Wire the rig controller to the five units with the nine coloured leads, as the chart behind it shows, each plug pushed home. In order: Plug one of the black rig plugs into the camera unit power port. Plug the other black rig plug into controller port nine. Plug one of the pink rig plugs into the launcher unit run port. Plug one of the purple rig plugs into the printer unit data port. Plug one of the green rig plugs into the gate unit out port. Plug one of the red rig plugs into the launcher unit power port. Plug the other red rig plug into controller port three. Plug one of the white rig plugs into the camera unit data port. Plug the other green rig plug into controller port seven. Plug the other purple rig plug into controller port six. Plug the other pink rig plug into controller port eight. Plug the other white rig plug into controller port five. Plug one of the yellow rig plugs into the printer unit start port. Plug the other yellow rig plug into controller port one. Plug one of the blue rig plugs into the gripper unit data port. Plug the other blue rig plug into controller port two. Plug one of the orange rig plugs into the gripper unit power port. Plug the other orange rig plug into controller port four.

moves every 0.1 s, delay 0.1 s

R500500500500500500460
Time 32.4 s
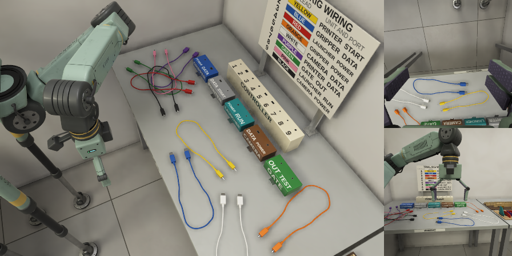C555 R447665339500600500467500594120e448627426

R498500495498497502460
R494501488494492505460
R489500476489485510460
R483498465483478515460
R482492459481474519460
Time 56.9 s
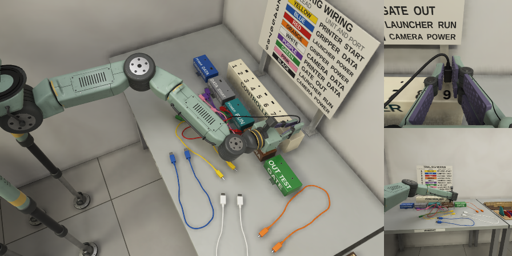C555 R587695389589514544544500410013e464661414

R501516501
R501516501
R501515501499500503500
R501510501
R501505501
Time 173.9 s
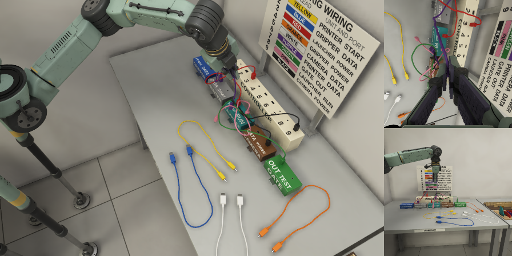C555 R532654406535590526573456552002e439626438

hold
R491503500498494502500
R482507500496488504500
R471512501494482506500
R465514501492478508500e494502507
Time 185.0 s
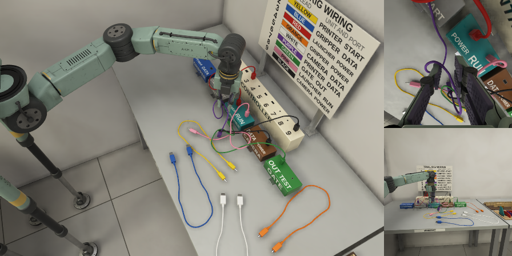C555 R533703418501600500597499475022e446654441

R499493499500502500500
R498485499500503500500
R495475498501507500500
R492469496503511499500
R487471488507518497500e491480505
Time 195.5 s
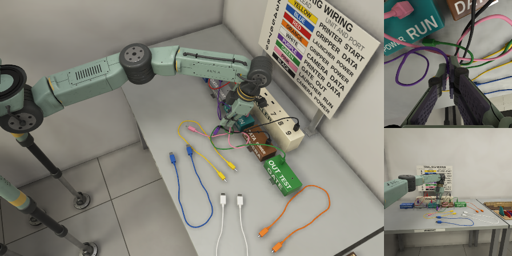C555 R534707401471596500500500400003e463652415

R500512500500500500521
R500507500
hold
hold
hold
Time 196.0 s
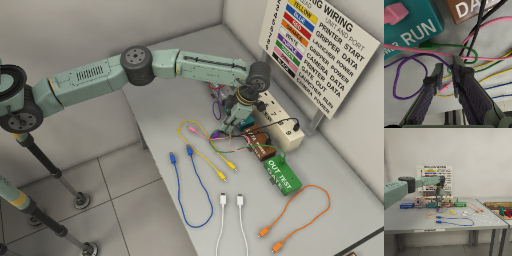C555 R534711401471596500500500400020e463655415

hold
hold
R501495500
R503489500500500500508
R505480499500500499500
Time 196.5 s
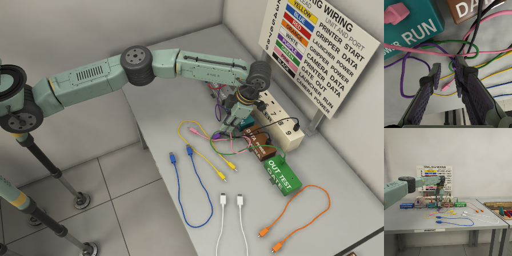C555 R534710401471596500500500400024e463655415

R505473499500498497500
R500476499500495492500
R492487499501492488500e476484545
R487493499501491485500
R485494498501490484500
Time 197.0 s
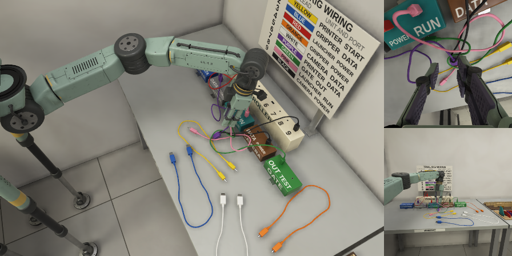C555 R534701401483599499508501400032e459649422

R482494497502488480500
R479497496504486476500e456485547
R476502495506486472500
R476512495508489468500
R478518494509492469500
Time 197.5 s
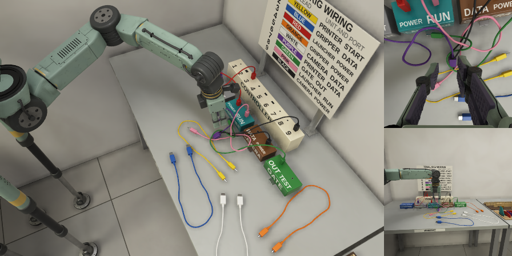C555 R524699399524597508529501404032e439642445

R482517494508494474500
R489512495505496483500e490497506
R495506498502498492500
hold
R500500500500500500500
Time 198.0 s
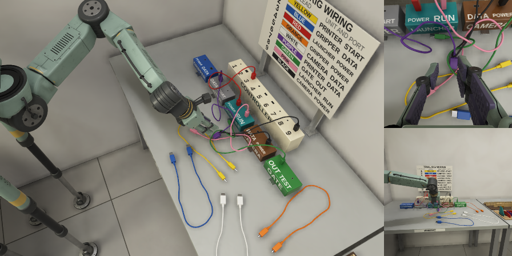C555 R518706397553582521537499407032e428639453

hold
hold
R505504500499506506496
R511508499497512511500
R518512498495517517500
R520514497495520519500
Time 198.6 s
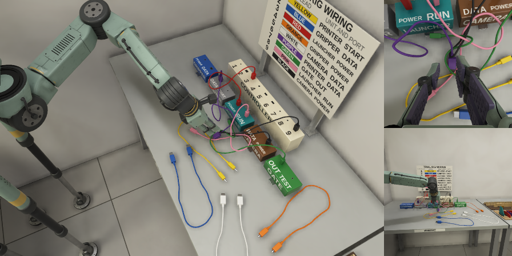C555 R520708397546588513527500404028e429641453

R517515498497515514500
R510516500499507506500
R506515501
R505514501
R504511500
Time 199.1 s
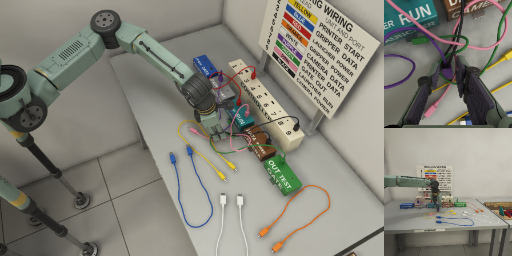C555 R527716397532595503510500400028e436648450

R503507500e502502499
R501504500e501498499
R500501500500500500472
hold
R500500500
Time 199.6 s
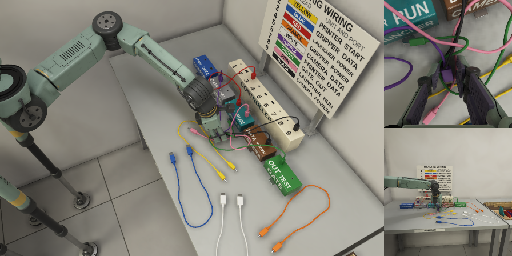C555 R528718396533595503510500400027e437649449

hold
hold
hold
hold
hold
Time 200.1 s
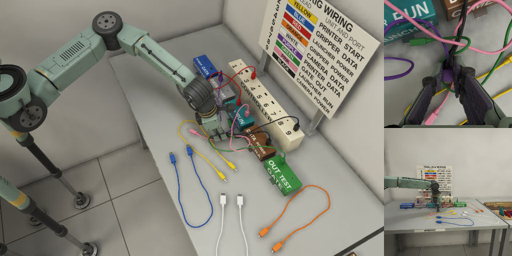C555 R528718396533595503510500401017e437649449

R500500500
R501498500
R503494500
R505489501
R505487501
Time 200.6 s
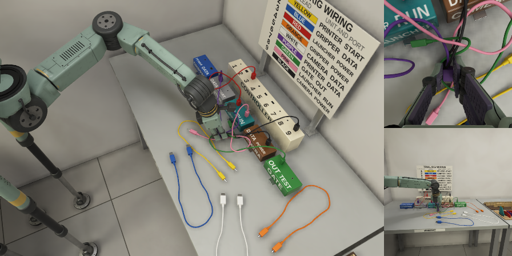C555 R529717397532595503510500400017e437649449

R505488501
R504491500
hold
hold
hold
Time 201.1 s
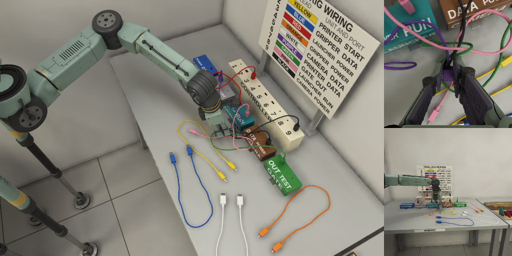C555 R530712397532595503510500400017e438647448

hold
R500498501499500506500
R501497501499500514500
R503495501498500523500
R502494501498500529500
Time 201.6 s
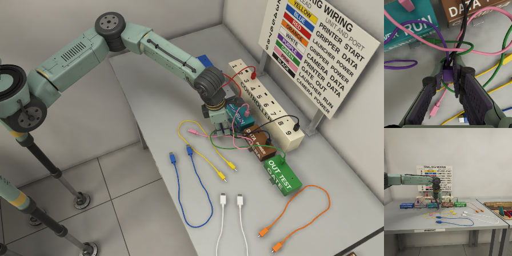C555 R531712397520598502510500400017e440647446

R495495499497501528500e533502461
R488498498498502524500
R483500499499502516500
R479502499500502512500
R477503499500502507500
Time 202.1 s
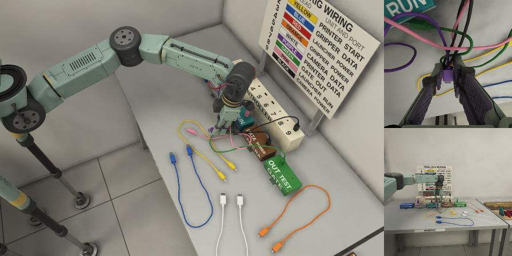C555 R526710397480598498508499400017e454649430

R477503499
R476503499e488498517
R476503499e486495517
R481502499
R486501500
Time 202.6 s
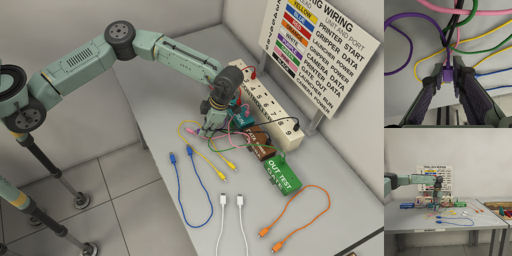C555 R514712396476597498506500400017e449649437

R493500500
hold
R500500499500500501500
hold
hold
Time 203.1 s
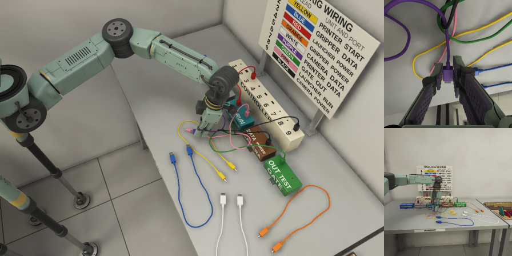C555 R511712396475597498506500400017e447649440

hold
R494501500500500499500
R486502500
R477503499500500498500
R472503499e480496519
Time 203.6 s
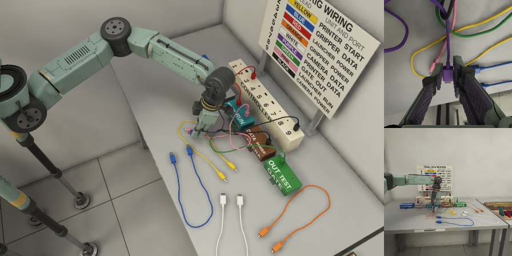C555 R508713396476597498506500400017e445649441

R468504498500500499500e479496519
R468504498500500499500e479497518
R470507498500500498500e479499517
R473509499500500497500e479499516
R480512500500500497500
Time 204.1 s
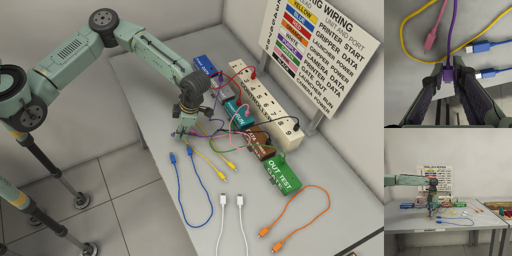C555 R492715395481598499506500400017e434647451

R488515500500500497500
R495513500
R498509500
R500503500
hold
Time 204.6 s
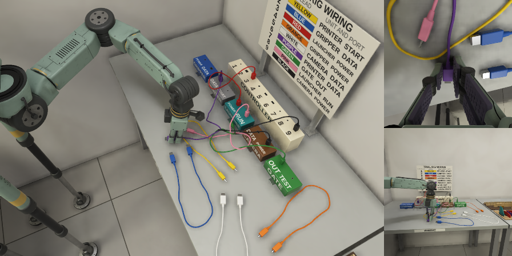C555 R488721395484599499506500400017e430649454

hold
R500501500500500500517
hold
hold
hold
hold
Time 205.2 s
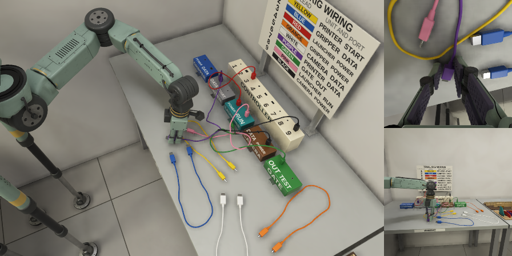C555 R488721395484599499506500400027e429649455

hold
R501495500
R501484500
R503469500500498500496e499483497
R507455499500494500500e499476495
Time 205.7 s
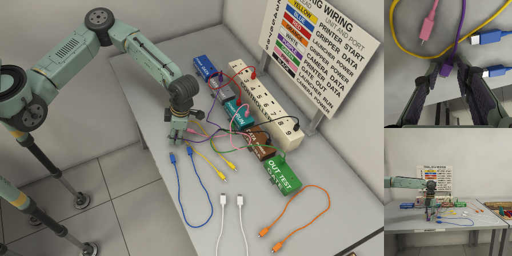C555 R488718395484599499506500400034e429649454

R518452498500485500500e505475490
R532457497500474500500e513479484
R541466497500466500500e518483480
R546471496500462500500e520486478
R545474496500462500500e521488477
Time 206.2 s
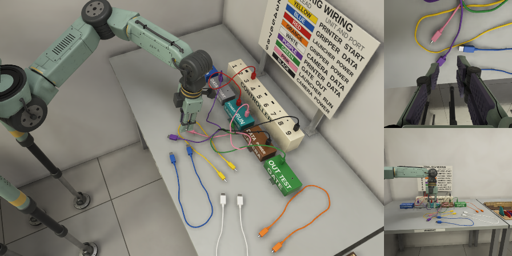C555 R500697394486599494539500408030e433638448

R545475496500462500500e521488475
R547476496500461500500e521490473
R546480496499462500500e521494473
R548485497498461500500e522499473
R547492498496462500500e522504474
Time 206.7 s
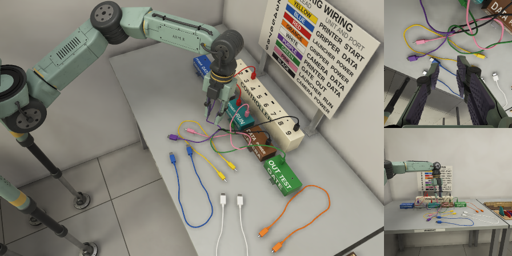C555 R523684392492599485588500453030e445632435

R548498499495462500500e521508474
R548502500493462499500e521512476
R549504500492462498500e518512477
R549505500492462497500
R545511498493465497500
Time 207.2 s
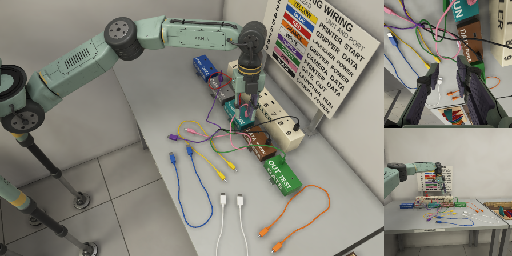C555 R547682392505596473598500518030e456637421

R541522494495470497500
R531528492497480497500
R519526492
R508518495500497498500
R503510498
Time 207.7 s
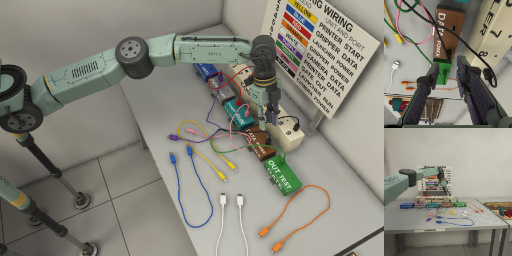C555 R565692389520593470582501558030e463645412

hold
hold
hold
R501505499
R502512497
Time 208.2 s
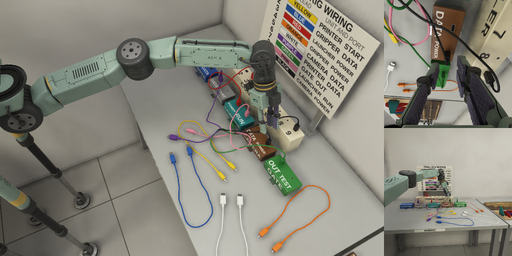C555 R566694388522593471581499558030e463646412

R504521494
R505525492e505510493
R505525492
R504520493
R503514496
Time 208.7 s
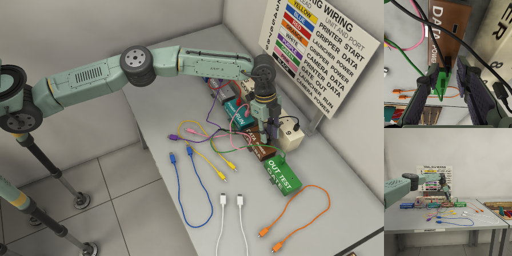C555 R568705385521593471581500558030e464651410

R503510498
R502505499
hold
hold
R499500500500500500470
hold
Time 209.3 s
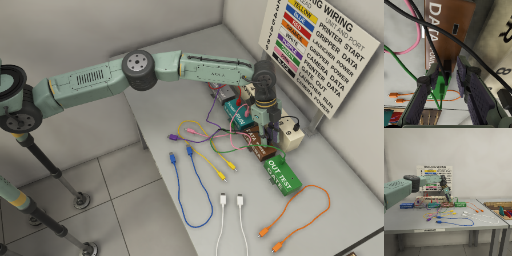C555 R568708384522593471581499558030e465653408

R500500500
hold
hold
hold
hold
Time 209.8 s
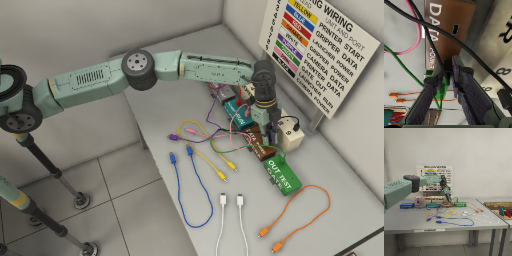C555 R568708384522593471581499558014e465653409

hold
R500502499
R500504499
R500506499
R500508499
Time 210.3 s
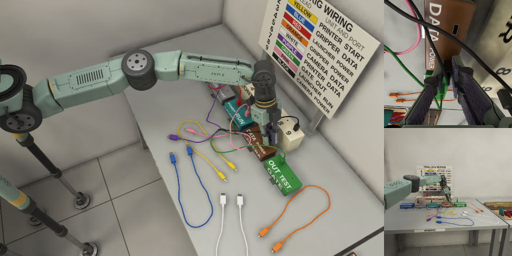C555 R568708384522593471581499558013e465653409

R500510499
hold
R500505499
R500502499
R500500499
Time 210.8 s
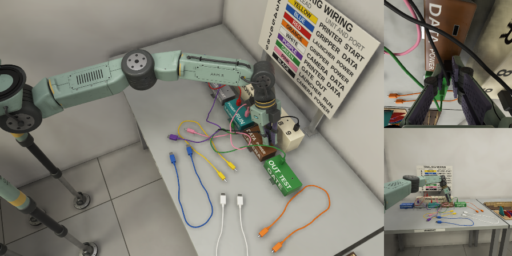C555 R568709384522593471581499558013e465654409

hold
hold
R500501499502500502500
R501501498505500503500
R500503499
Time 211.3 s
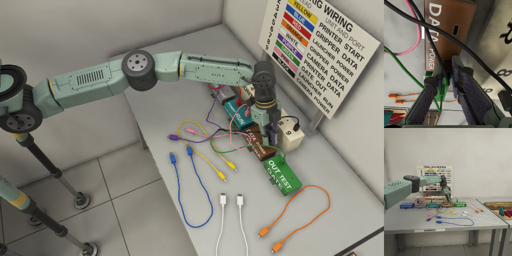C555 R568709384521594472581499558013e465654407

R500506499
R500508500
R500509500
R500510500
hold
hold
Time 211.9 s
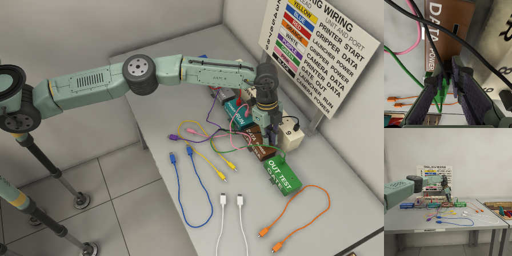C555 R569709384520595475581498558013e466654404

R500504500
R500500500
R500499500
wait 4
R500498500
hold
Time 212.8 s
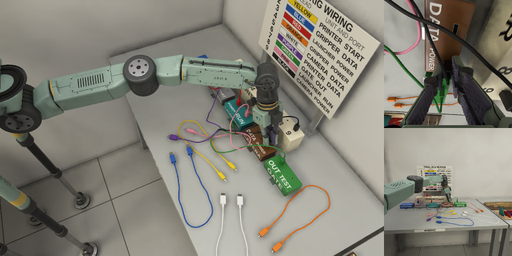C555 R569709384519595475581499558013e467654404

hold
R500499500500500500515
R499497500
R497490503
R496480506
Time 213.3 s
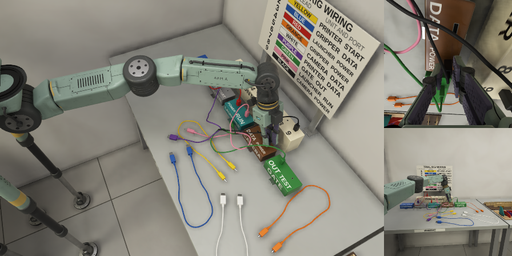C555 R569708383519595475581499558020e467654403

R493467509500499500500e494479511
R491457509500497500534e492472512
R489449504501488501500
R489448495502478503500
R487453482502468504500
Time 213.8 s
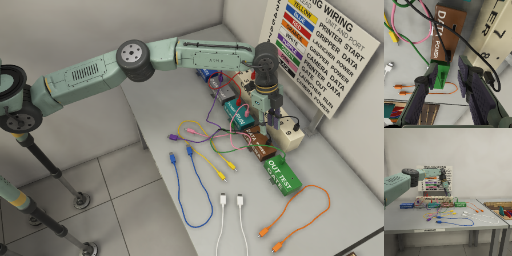C555 R565691387521595477577499564039e463642409

R486462473502462504500
R483476464501459503500
R481487457500458502500e498487493
R479496453500459502500e505503490
R479498449500458502500e510512481
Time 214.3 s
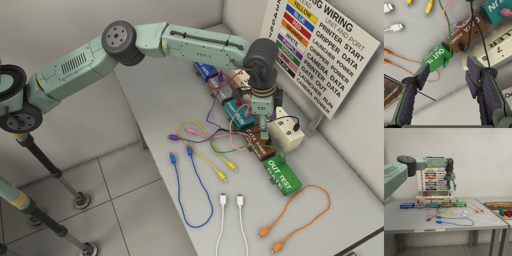C555 R557674372525597495523499597062e459628407

R479500448499458502500
R479500449499458501500
R480502451499458501500
R481506453499458501500
R486516461499459501500e506506457
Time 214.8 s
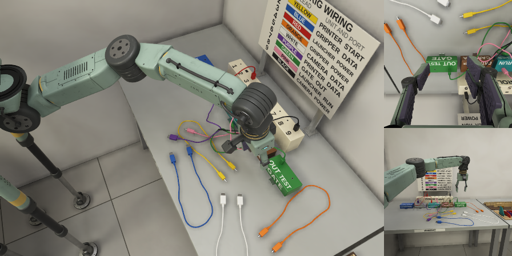C555 R547674347520597511452500587062e463630393

R490527470499459501500e506511461
R494540480499460501500
R497550487500461500500
R500556492500467500500e506528483
R501556495500474500500e504526488
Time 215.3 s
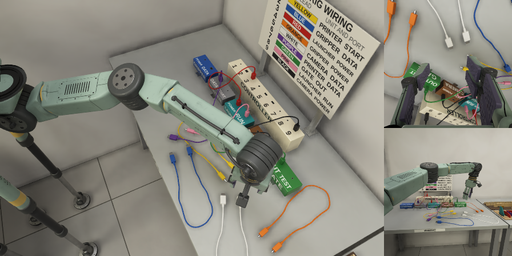C555 R542689332507598520406499534062e466638375

R501545498500483500500e503521494
R500534499500490500500e502517498
R500516500
R500507500
hold
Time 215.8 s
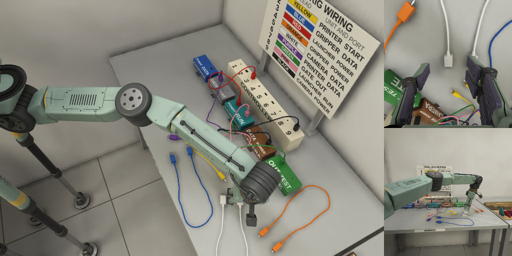C555 R542710331500598521400499506062e468648371

hold
R500507501500499500476
R500515501
R500522501
R500524500
